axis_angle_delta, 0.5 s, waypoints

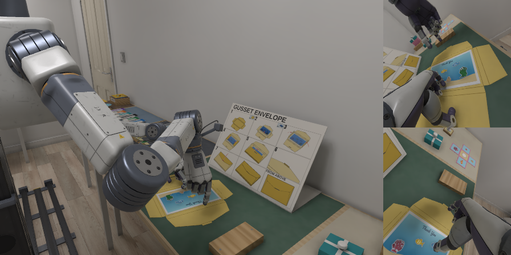R 417 -318 88, 7 35 -93, -17 -92 -36, 60, tips 15 -4 125, 15 98 125, 6 43 75, -10 40 66, -22 39 60. L 439 -146 7, 1 -4 -100, -20 98 -5, 38, tips 15 -11 113, 15 -83 114, 6 -44 74, -10 -40 66, -21 -39 60. Base. Camera -2 -882 547, 54 77 -34, 81 -58 -2

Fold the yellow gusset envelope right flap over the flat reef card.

right position: -4.8 1.3 -0.3; rotation: -0.38 -0.03 0.93 34.5; gripper: 3.9; thumb: 0.0 1.3 -1.0; index: 0.0 -1.5 -1.1; middle: 0.0 0.0 0.0; ring: 0.0 0.0 0.0; little: 0.0 0.0 0.1
left position: 0.0 0.3 -1.1; rotation: 0.90 0.39 0.17 0.9; gripper: 3.9; thumb: 0.1 0.0 -0.1; index: 0.0 -0.1 0.1; middle: 0.0 0.0 0.0; ring: 0.0 0.0 0.0; little: 0.0 0.0 0.2
base: 0.0 0.0 0.0
